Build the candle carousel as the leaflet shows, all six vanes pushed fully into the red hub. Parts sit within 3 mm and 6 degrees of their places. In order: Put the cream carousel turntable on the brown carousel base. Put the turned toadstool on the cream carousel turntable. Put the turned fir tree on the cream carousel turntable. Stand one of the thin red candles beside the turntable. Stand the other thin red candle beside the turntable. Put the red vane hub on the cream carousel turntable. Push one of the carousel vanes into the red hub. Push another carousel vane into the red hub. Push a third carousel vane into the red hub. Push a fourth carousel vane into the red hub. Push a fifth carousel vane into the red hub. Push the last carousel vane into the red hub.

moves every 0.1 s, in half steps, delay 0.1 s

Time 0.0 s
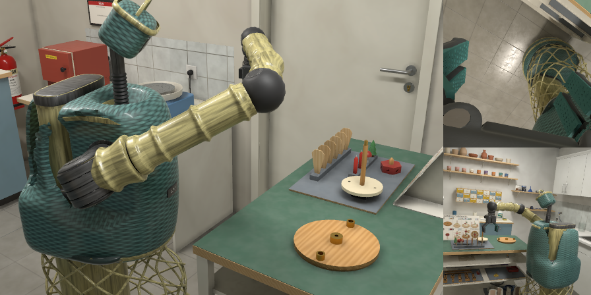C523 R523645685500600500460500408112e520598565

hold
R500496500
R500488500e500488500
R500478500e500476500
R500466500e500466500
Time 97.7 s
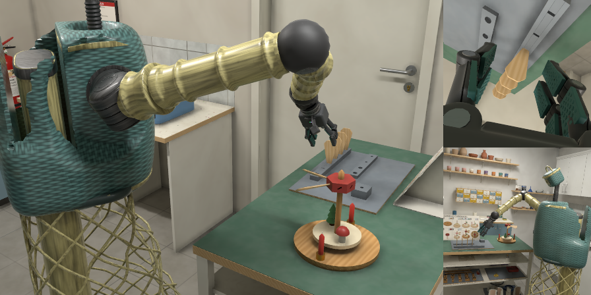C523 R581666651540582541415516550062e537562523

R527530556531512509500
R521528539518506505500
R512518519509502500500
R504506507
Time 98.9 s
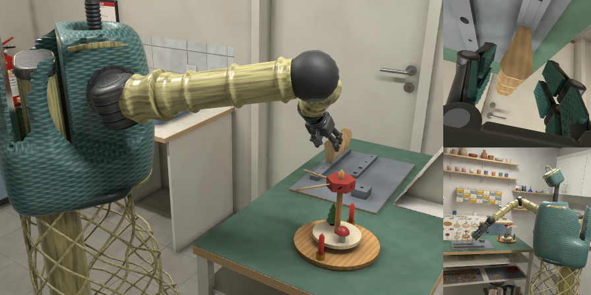C523 R588676665539575554419501558062e545579527

R509520513
R505514511500502500474
R504508509
R503504505
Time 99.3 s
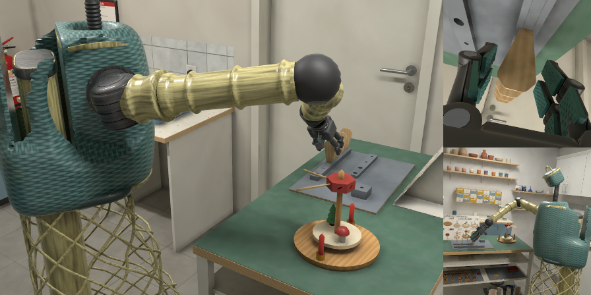C523 R590680667540575553419501559052e547582531

hold
hold
hold
R500500500500500500490
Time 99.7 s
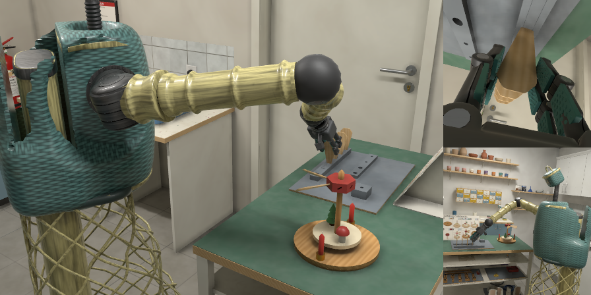C523 R591681668540575553419501559042e547583532

hold
hold
hold
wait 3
R501472497498498501500
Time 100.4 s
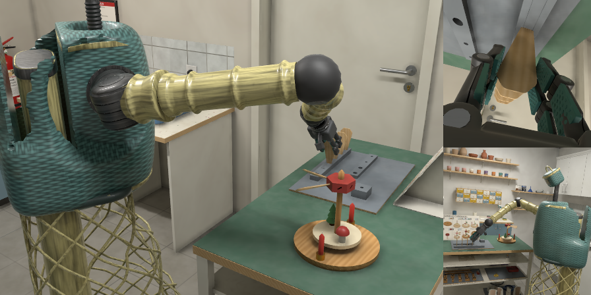C523 R591681668540575553419501559042e547583532

R500444491495498503500
R497440470484496508500e479418499
R494452452473492513500e476420496
R495466436468488520500e476430496
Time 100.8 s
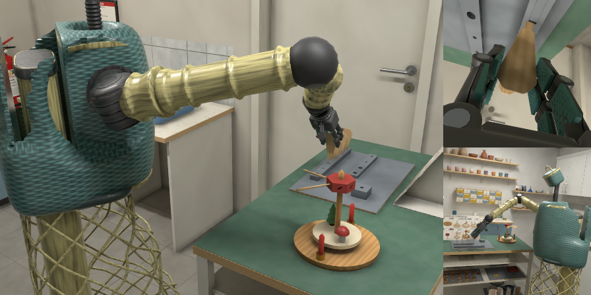C523 R590671663536580549418502557042e544573531

R495476427463486525500e481452494
R492482421460484527500
R490486411455480531500
R490486402452478535500
